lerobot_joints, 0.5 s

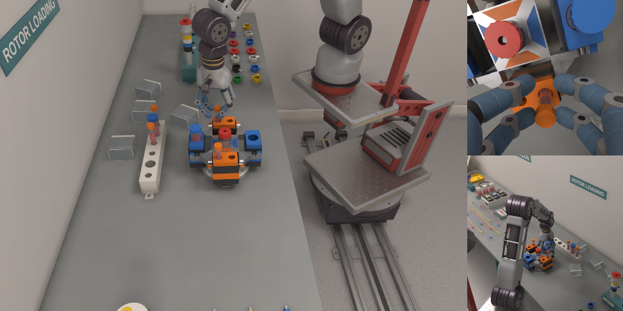R joints -7 25 109 0 46 47, 800 61 159, -1 1 -100, 76 -65 -1, 16, tips 18 -16 146, 18 16 146, -18 16 147, -18 -16 147. Torso joints 376. Base. Camera 1157 858 785, -34 -65 -68, -89 46 0
{"j1.pos": -6.7, "j2.pos": 24.8, "j3.pos": 109.5, "j4.pos": 0.5, "j5.pos": 46.2, "j6.pos": 46.5, "grip.pos": 13, "thumb_x.pos": 18.3, "thumb_y.pos": -16.2, "thumb_z.pos": 146.4, "index_x.pos": 18.4, "index_y.pos": 15.7, "index_z.pos": 146.5, "middle_x.pos": -18.4, "middle_y.pos": 16.5, "middle_z.pos": 146.6, "ring_x.pos": -18.4, "ring_y.pos": -16.4, "ring_z.pos": 146.6, "t1.pos": 376.0, "forward.pos": 0.0, "left.pos": 0.0, "turn_left.pos": 0.0}

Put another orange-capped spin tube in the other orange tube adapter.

{"j1.pos": -6.7, "j2.pos": 25.1, "j3.pos": 109.8, "j4.pos": 0.5, "j5.pos": 45.5, "j6.pos": 46.5, "grip.pos": 20, "thumb_x.pos": 18.3, "thumb_y.pos": -21.2, "thumb_z.pos": 146.4, "index_x.pos": 18.4, "index_y.pos": 21.2, "index_z.pos": 146.5, "middle_x.pos": -18.4, "middle_y.pos": 16.0, "middle_z.pos": 145.1, "ring_x.pos": -18.4, "ring_y.pos": -16.4, "ring_z.pos": 145.1, "t1.pos": 376.1, "forward.pos": 0.0, "left.pos": 0.0, "turn_left.pos": 0.0}
